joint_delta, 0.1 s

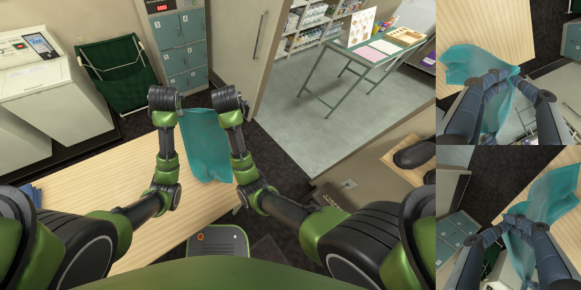R joints -27 26 116 -29 -90 -155, 617 -29 1139, 31 0 -95, -93 20 -30, 0, tips 0 -4 144, 12 1 145, -12 9 146. L joints -8 22 124 -12 -89 -170, 620 179 1141, 30 0 -95, 95 13 30, 0, tips 0 11 146, 12 -5 146, -12 -5 146. Torso joints 663. Base. Head 0 57. Camera 115 11 1656, 53 -1 -85, 0 -100 1

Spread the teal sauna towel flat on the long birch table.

R503548488503502472500t500519488i500488493m500484493 L507547496500492494500t500475487i500517492m500517492 B500500500
